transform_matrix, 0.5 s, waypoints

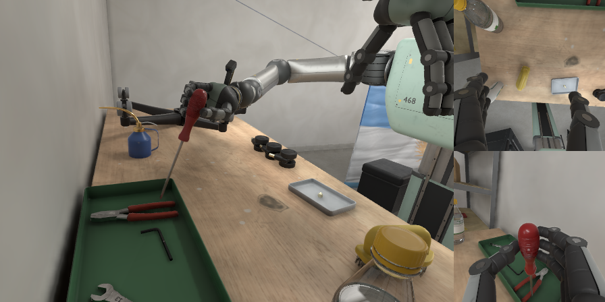R 753 -67 234, 72 69 -1, 66 -69 30, 26, tips 0 -22 144, 23 19 146, 0 21 146, -23 17 146. L 549 198 310, 0 0 -100, 0 -100 0, 126, tips 0 76 145, 23 -74 147, 0 -74 147, -23 -74 147. Camera 893 467 344, -35 -87 -35, -93 35 7
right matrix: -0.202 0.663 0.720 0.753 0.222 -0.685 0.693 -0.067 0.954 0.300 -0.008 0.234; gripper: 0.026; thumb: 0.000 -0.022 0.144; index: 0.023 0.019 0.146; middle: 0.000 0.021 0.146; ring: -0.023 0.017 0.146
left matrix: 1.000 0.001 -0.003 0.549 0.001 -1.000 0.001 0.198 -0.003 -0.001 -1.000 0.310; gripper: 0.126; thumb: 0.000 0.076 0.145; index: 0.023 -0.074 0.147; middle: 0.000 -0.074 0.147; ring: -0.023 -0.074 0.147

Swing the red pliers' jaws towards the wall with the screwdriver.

right matrix: -0.220 0.723 0.655 0.750 0.201 -0.624 0.755 0.000 0.955 0.298 -0.008 0.250; gripper: 0.011; thumb: 0.000 0.006 0.130; index: 0.023 0.001 0.139; middle: 0.000 0.006 0.140; ring: -0.023 0.000 0.139
left matrix: 1.000 0.001 -0.001 0.549 0.001 -1.000 0.000 0.198 -0.001 0.000 -1.000 0.310
